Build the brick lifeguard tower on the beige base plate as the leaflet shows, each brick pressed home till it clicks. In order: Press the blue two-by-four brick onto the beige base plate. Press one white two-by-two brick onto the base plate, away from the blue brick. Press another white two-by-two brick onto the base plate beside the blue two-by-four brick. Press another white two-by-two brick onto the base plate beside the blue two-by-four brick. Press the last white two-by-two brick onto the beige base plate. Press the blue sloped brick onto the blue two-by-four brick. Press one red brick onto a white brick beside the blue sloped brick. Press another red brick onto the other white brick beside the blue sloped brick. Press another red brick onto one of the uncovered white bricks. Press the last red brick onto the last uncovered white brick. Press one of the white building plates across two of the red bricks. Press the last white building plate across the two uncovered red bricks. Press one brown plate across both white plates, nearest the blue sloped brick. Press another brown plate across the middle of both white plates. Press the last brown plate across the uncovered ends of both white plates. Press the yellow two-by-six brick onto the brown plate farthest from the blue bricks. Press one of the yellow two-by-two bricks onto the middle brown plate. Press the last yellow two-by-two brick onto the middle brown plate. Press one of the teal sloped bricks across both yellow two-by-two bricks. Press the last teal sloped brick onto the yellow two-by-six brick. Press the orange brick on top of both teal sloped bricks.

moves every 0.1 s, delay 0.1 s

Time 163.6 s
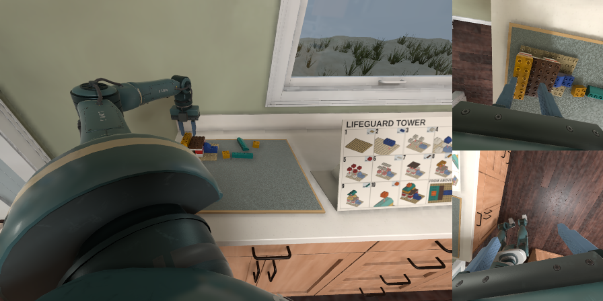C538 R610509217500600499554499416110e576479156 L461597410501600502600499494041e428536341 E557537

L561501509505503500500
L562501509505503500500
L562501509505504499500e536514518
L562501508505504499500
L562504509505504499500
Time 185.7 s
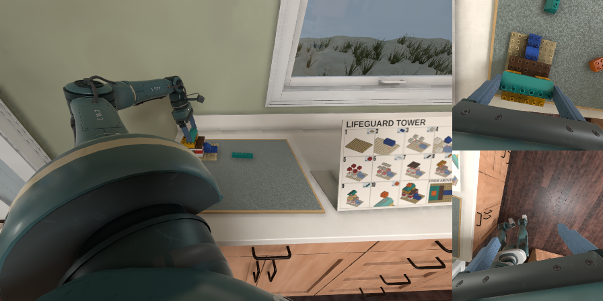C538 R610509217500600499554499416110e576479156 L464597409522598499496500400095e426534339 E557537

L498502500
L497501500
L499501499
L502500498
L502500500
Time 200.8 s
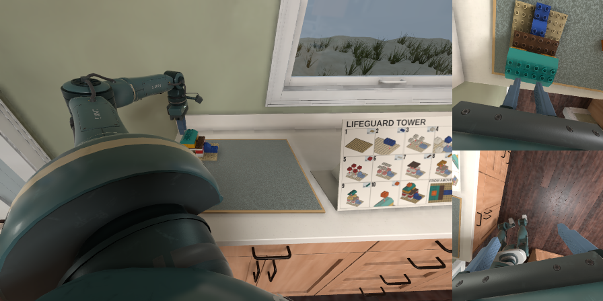C538 R610509217500600499554499416110e576479156 L453594409501600501495501400022e425532339 E557537

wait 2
L500503499
L500506499
L500506499
L500506500
L500508500
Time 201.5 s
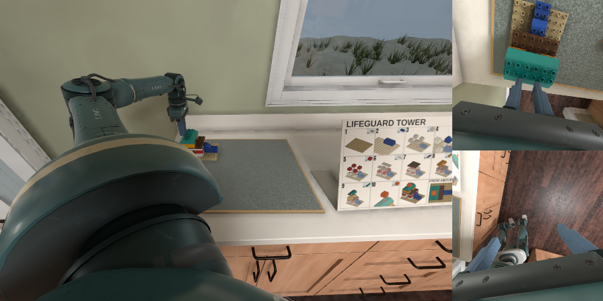C538 R610509217500600499554499416110e576479156 L453596409501600501495501400022e425532339 E557537

L500511500499500501500
L500515499
L500520499
L500520499
hold
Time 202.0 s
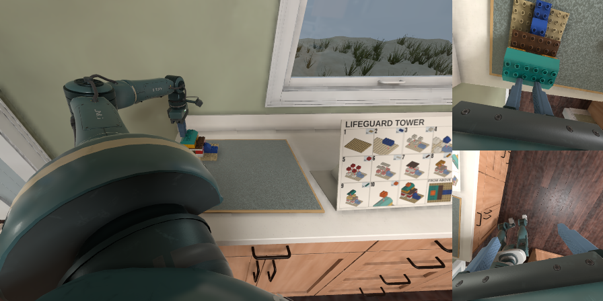C537 R610509217500600500554500416110e575480157 L453597410502600501496501400021e425533340 E557537

L500520499
hold
L500519500
L500513500
L500505501
L501499501500500501500
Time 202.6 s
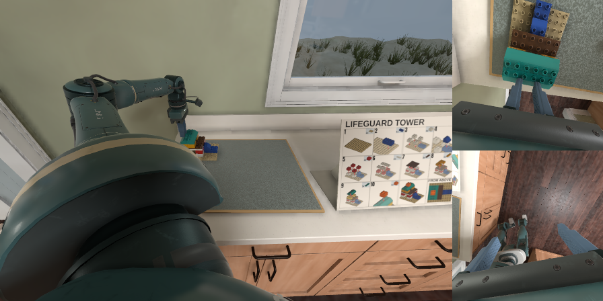C537 R610509217500600500554500416110e575479157 L453597410502600501496501400021e425533340 E557537

L501493501
L500492500
hold
hold
hold
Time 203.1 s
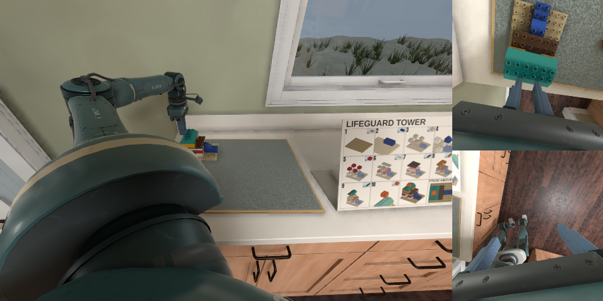C538 R610509217500600499554499416110e576479156 L453594409501600501496501400022e425532339 E557537

hold
hold
L503496495500499500500
L507493488500496500526
L514494473500489500500e486492487
L522499458500483500500
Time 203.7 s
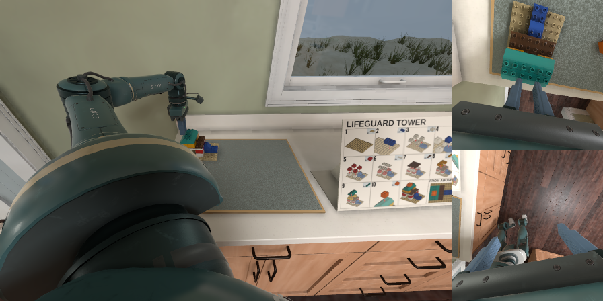C538 R610509217500600499554499416110e576479156 L455593406501600501500501400030e422530336 E557537

L529503447500480500500
L532509442500478500500
L532519441500477500500
L532529441499476500500e495494493
L530534443499478499500
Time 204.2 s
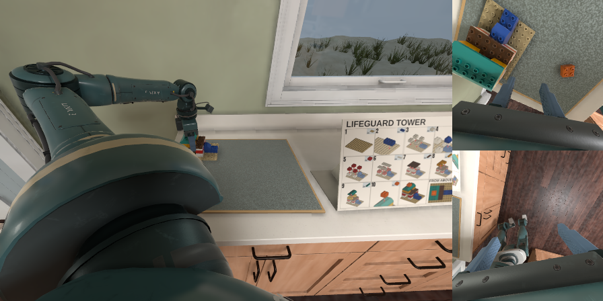C538 R610509217500600499554499416110e576479156 L469596381500600502533502406048e416524329 E557537

L527533450500481499500
L519525465500486500500
L511516481499492500500
L504507493
hold
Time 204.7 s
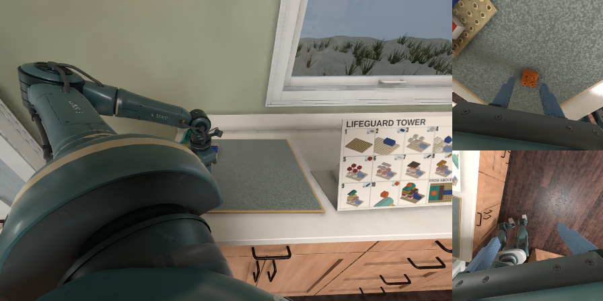C538 R610509217500600499554499416110e576479156 L481611358500600501560501420048e418524330 E557537

hold
L500500500
L500501500
L500507500
L500512500500499500500
L500514500
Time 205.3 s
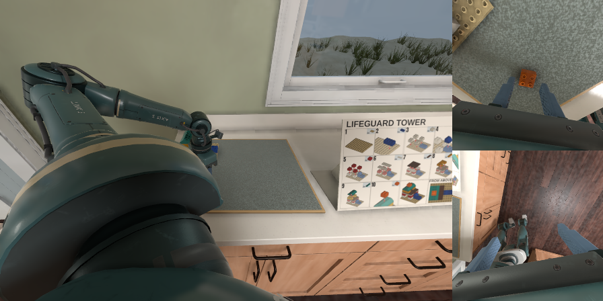C538 R610509217500600499554499416110e576479156 L481613358500600501560500420048e418525331 E557537

L500512501
L499511500
L500509500
L500506500
hold
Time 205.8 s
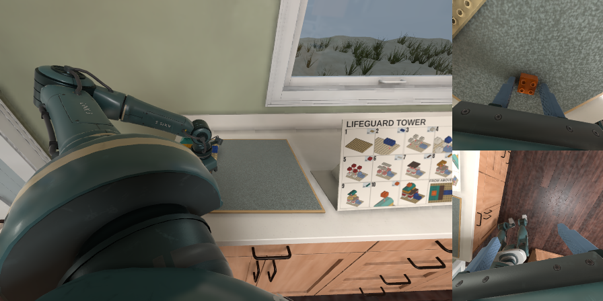C538 R610509217500600499554499416110e576479156 L481618358500600501560500420048e420526333 E557537

hold
L500500500500500500460
L500500500500500500460
L500500500500500500460
L500500500500500500463
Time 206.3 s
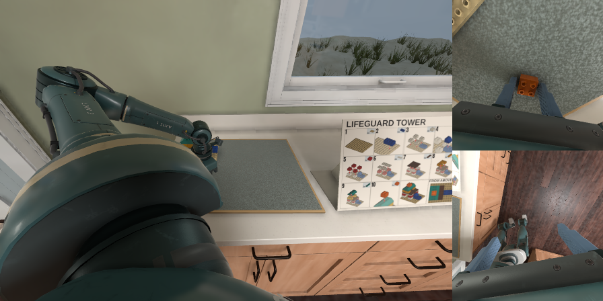C538 R610509217500600499554499416110e576479156 L481619358500600501560500420033e420526333 E557537

hold
hold
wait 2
L499495501
L498489503500501500500e495500495
L495478512500505500500
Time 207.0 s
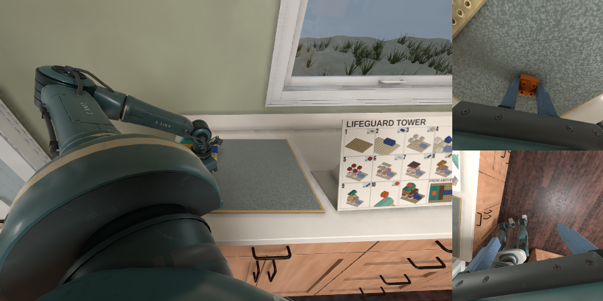C538 R610509217500600499554499416110e576479156 L480618358500600501560500420031e420526333 E557537

L491470523500510500500
L484465537500515500500
L480464547499518500500
L477464553499520500500
L477466555500522500500
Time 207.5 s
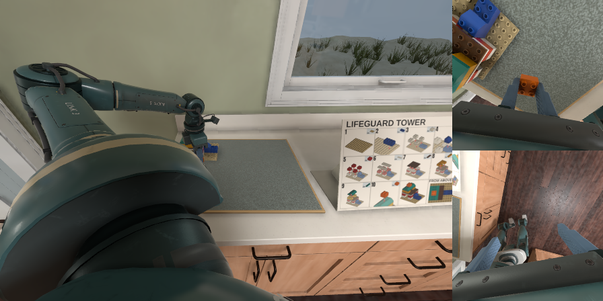C538 R610509217500600499554500416110e576479156 L473601376501600500540500408031e417524330 E557537

L477472555501523500500e509514513
L477481553501522501500
L479492549501519501500
L482501542500516501500
L488505528501512501500
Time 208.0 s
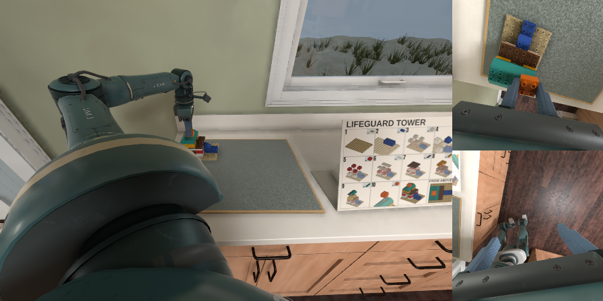C538 R610509217500600499554500416110e576479156 L462591403501600500504500400031e422531336 E557537

L494505515501507501500
L497503506
hold
hold
hold
L501503500
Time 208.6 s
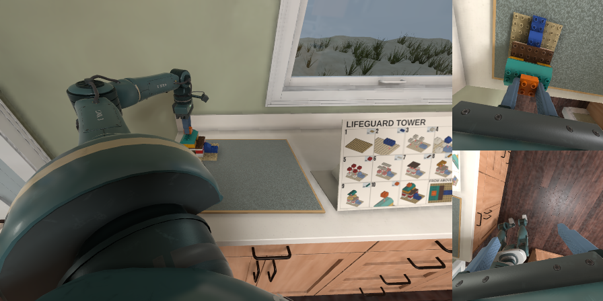C538 R610509217500600499554499416110e576479156 L459592409500600501495501400031e427534340 E557537

L502506501500499499500
L502506501
L500505501
L498503500
L497501500
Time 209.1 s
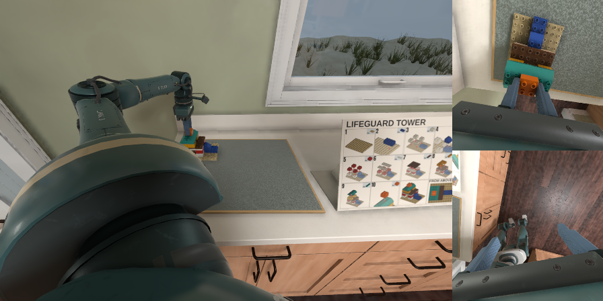C538 R610509217500600499554499416110e576479156 L459594409501600501496501400031e427534341 E557537

L499501499
L502501499
L502501500
L501502502
L500506502
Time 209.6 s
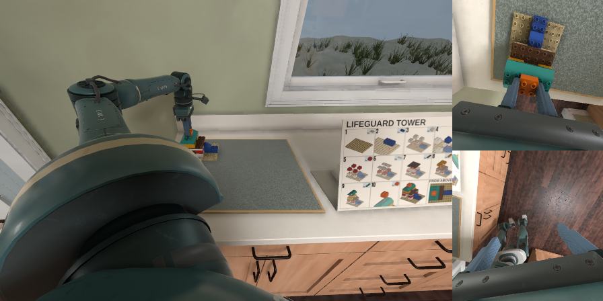C538 R610509217500600499554500416110e576479156 L459594409501600501496501400031e427534341 E557537

L499511500500500501500
L499512499
hold
hold
L500504500
L500500500499500500500
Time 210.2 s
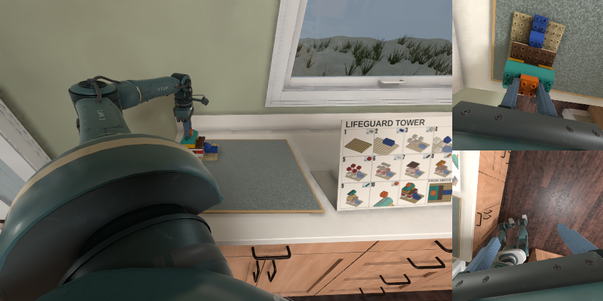C538 R610509217500600500554500416110e575479156 L459595410501600502496502400031e427534341 E557537

hold
L500499500500500500510
hold
hold
L500500500
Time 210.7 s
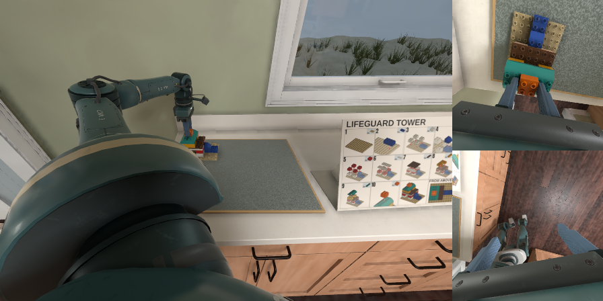C538 R610509217500600499554499416110e576479156 L459595409500600502496502400040e427534340 E557537

hold
hold
L500494500
L500486500
L500474499
L501464496500500500540
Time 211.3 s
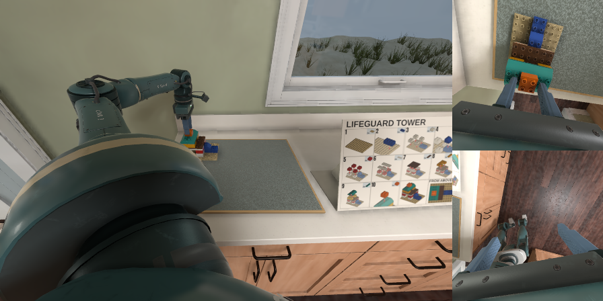C538 R610509217500600499554499416110e576479156 L459591409501600501496501400041e427534340 E557537

L502460487500500500540
L502462479500500500540
L503472470499500500540e484490485
L504484464499500500540e481490481
L504494464499500500538e481492480
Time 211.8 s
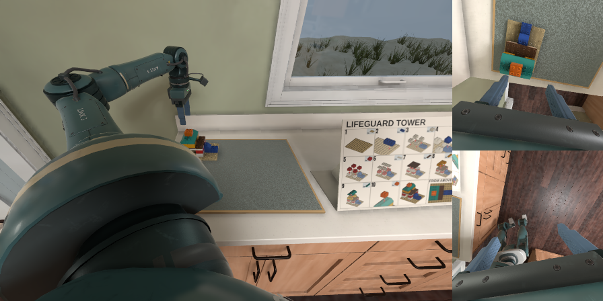C538 R610509217500600499554499416110e576479156 L460573399501600501496501400076e422530336 E557537

L503499468
L503501478
L501501488
L501500495
hold
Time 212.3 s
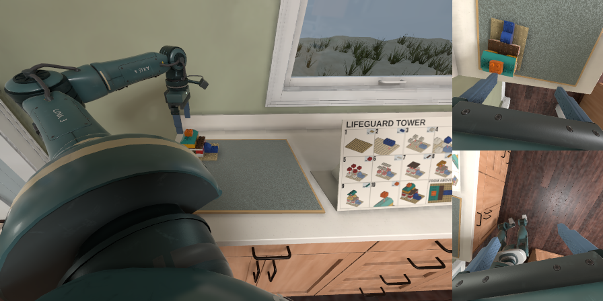C538 R610509217500600499554499416110e576479156 L462573387501600501496501400110e415526328 E557537

hold
hold
hold
hold
hold
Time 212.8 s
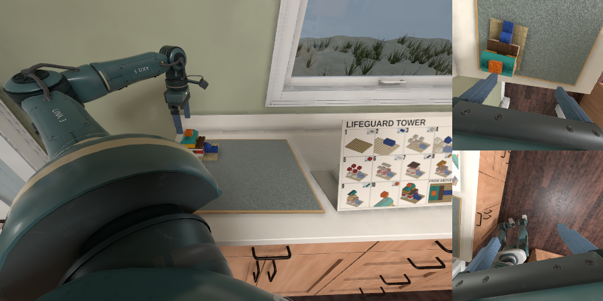C538 R610509217500600499554499416110e576479156 L462573387501600501496501400110e415526328 E557537

hold
hold
hold
hold
hold
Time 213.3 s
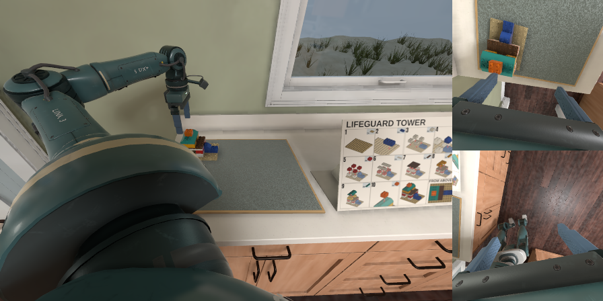C538 R610509217500600499554499416110e576479156 L462573387501600501496501400110e415526328 E557537

done
